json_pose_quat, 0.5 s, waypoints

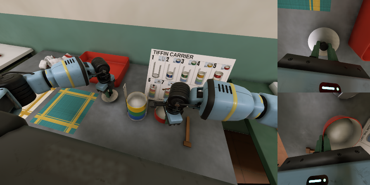R 424 -62 60, 0 0 -100, 94 34 0, 3. L 529 300 43, 0 1 -100, 98 -18 0, 24. Base. Head 14 50. Camera 161 19 563, 62 16 -77, 24 -97 0
{"right": {"position": [0.424, -0.062, 0.060], "rotation": [0.000, -0.574, -0.819, 0.000], "gripper": 0.003}, "left": {"position": [0.529, 0.300, 0.043], "rotation": [0.002, -0.767, -0.642, -0.005], "gripper": 0.024}, "base": [0.000, 0.000, 0.000], "head": [0.244, 0.873]}

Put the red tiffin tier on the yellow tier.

{"right": {"position": [0.347, -0.031, 0.157], "rotation": [-0.003, -0.574, -0.819, 0.002], "gripper": 0.001}, "left": {"position": [0.497, 0.310, 0.109], "rotation": [0.002, -0.767, -0.642, -0.004], "gripper": 0.000}, "head": [0.243, 0.872]}
